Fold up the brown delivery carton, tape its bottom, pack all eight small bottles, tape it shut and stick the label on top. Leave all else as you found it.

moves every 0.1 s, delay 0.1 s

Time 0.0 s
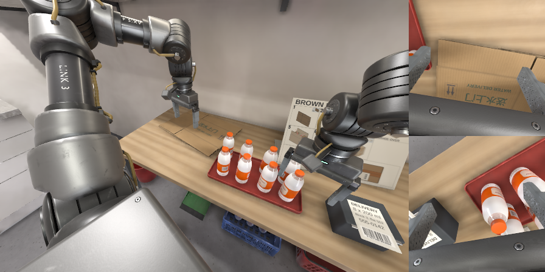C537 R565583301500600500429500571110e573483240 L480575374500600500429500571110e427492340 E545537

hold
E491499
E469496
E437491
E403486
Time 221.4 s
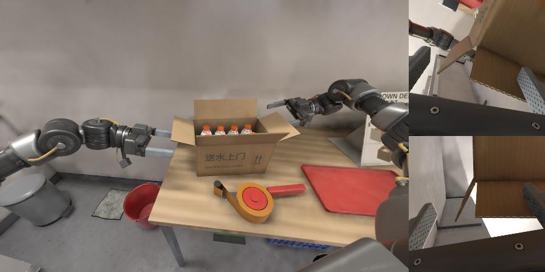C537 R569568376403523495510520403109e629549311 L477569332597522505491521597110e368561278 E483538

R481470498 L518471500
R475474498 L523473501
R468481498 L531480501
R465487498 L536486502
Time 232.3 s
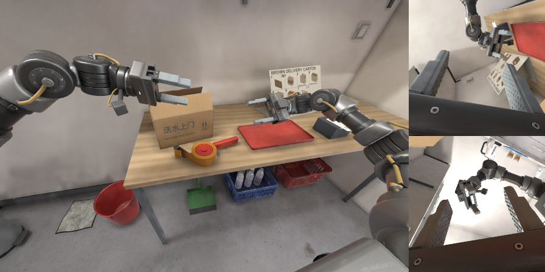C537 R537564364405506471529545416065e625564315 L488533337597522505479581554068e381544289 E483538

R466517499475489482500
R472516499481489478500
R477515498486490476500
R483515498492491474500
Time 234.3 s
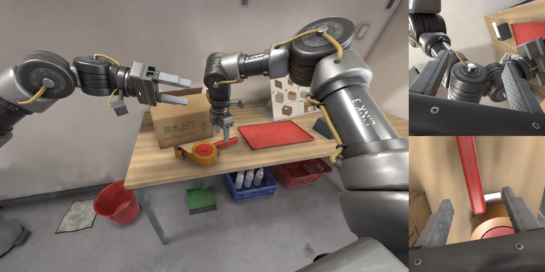C537 R518596371513599506543500410062e558509332 L488533337597522505479581554068e381544289 E483538

hold
hold
R501514500499501500494
R502528501499501500493
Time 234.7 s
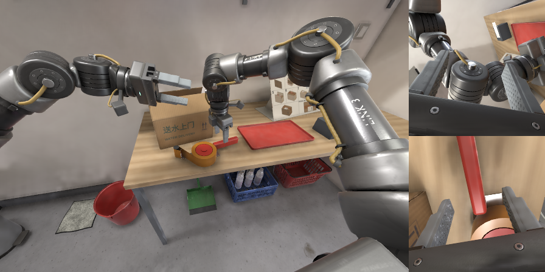C537 R518599371513599506542500409062e558510333 L488533337597522505479581555068e381544289 E483538

R503534502e500518508
R502530502
R501525500501501500500
R501522499
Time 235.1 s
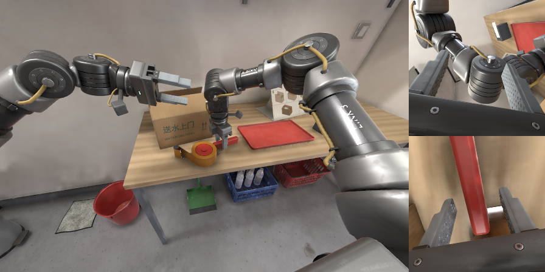C537 R519609371513599506541500409055e558517336 L488533337597522505479581554068e381544289 E483538

R500514500
hold
hold
R500499500500500500460
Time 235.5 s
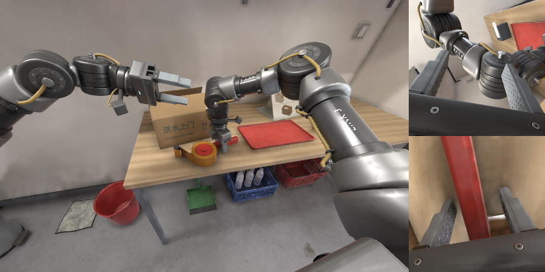C537 R519613371513599506541501409055e558520337 L488533337597522505479581554068e381544289 E483538

R500499500500500500460
R501500500500500500460
R500500500500500500460
R500500500500500500472
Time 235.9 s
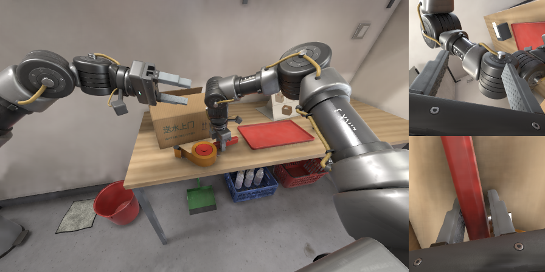C537 R519613371513599506541500409022e558520337 L488533337597522505479581554068e381544289 E483538

hold
R500498500
R500488499
R500475500
R499458499
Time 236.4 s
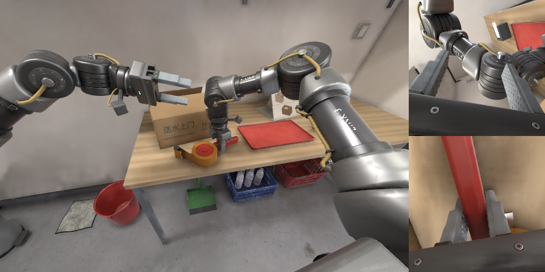C537 R519609371514599507541501409022e558517335 L488533337597522505479581554068e381544289 E483538

R500449499499500501500
R499462499
R499483499
hold
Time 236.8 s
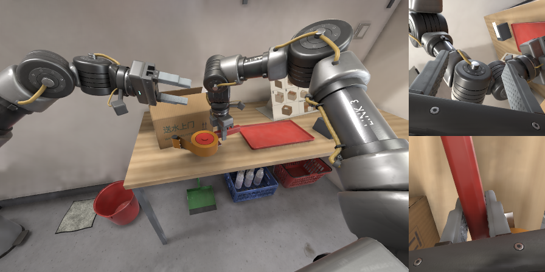C537 R519595371513599507541500409022e558510332 L488532337597522505479581555068e381544289 E483538

hold
hold
R500498499499500502500
R501499496e504497499
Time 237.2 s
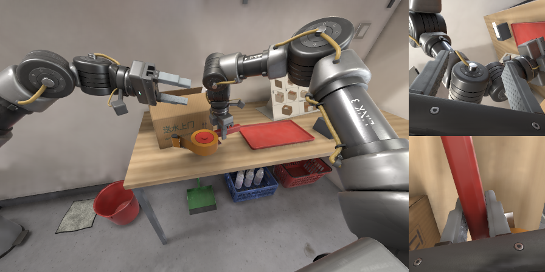C537 R519595371514599506541500409022e558509332 L488533337597522505479581554068e381544289 E483538

R506499480e516493496
R512499461e526490494
R516498449e531484489
R517497447e528483487
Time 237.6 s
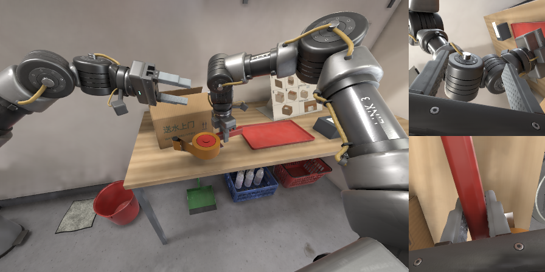C537 R522596361513599507541501409022e566505329 L488533337597522505479581554068e381544289 E483538

R517498446
R515499450
R510499468
hold
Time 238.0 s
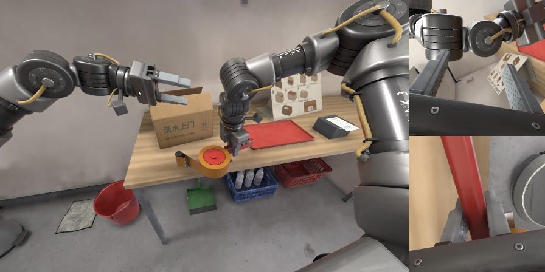C537 R528596342512599507541501409022e575502326 L488533337597522505479581554068e381544289 E483538

R500499497
hold
hold
R500496500 L500497499
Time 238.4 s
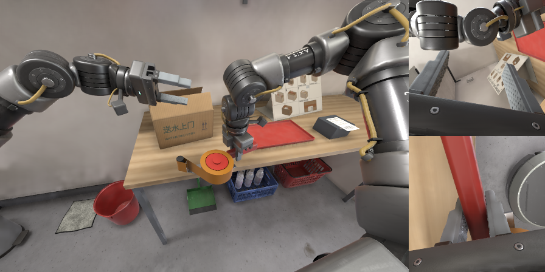C537 R529596340513599506541500409022e575502326 L488533337597522505479581554068e381544289 E483538

R500490500e500490499 L500491499e500492500
R500483500e500483499 L500485499e500485500
R499482499e500482500 L500484499e500483500
R500488498e501490501 L500489499e500488499
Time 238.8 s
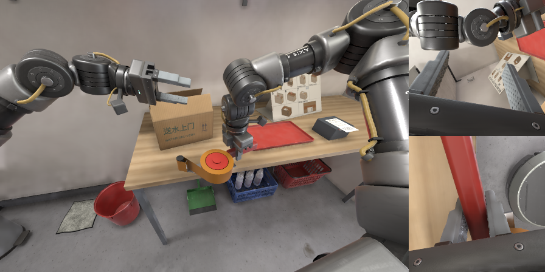C537 R529595340513599506541500409022e575500325 L488533337597522505479581554068e381543289 E483538

hold
R500498500
hold
hold
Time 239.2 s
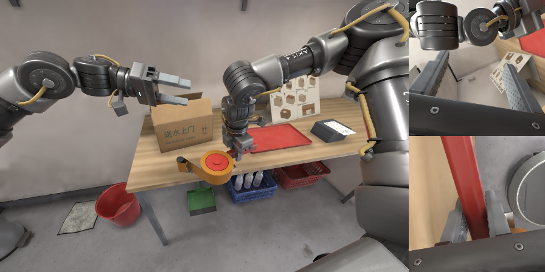C537 R529596340513599506541500409022e575502326 L488533337597522505479581554068e381544289 E483538

hold
B500500501
B505500511
B513500529
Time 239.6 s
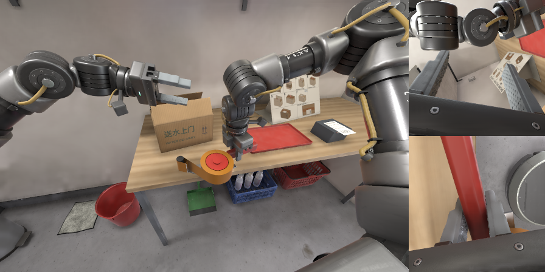C537 R529596340512599506541501409022e575502326 L488533337597522505478581555068e380544289 E483538

R497499501 B520501545
B523501553
R496499500 L496501501 B522501551
B517501538
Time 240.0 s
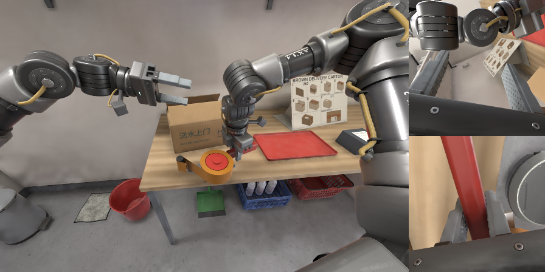C537 R529596340513599506541500409022e573502327 L488533337597522505479581554068e380544287 E483538

B510500522
R503498498
R503498498 L504499498
hold
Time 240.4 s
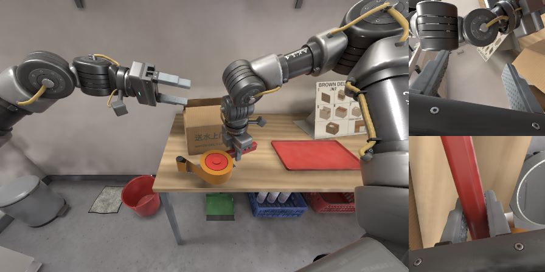C537 R529596340513599506541500409022e575502326 L488533337597522505479581554068e381544289 E483538

hold
hold
hold
hold
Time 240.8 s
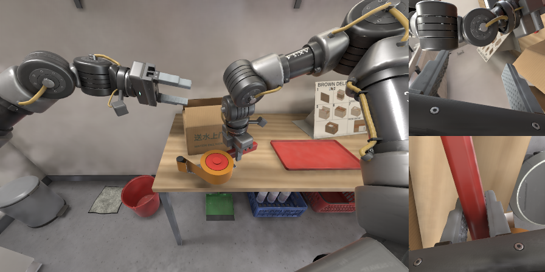C537 R529596340513599506541500409022e575502326 L488533337597522505479581554068e381544289 E483538

R510491504502500501500 L506492499501501501507
R520482510505499501500 L511485500502502502514
R534471518509498502500 L516481505504503504500
R545465523512498502500 L519482512506503505507
